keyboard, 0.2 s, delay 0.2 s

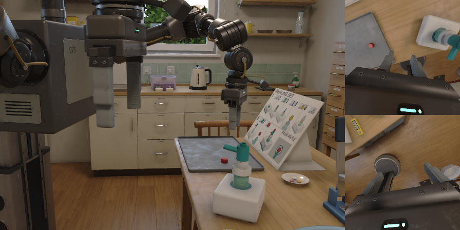R -71 81 412, 0 100 0, -16 0 -99, 110. L 206 234 939, 0 100 0, -44 0 -90, 45. Base. Camera 442, 0 21 98, 100 -1 0

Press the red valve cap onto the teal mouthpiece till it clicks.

L> d3 f37 w50 e1
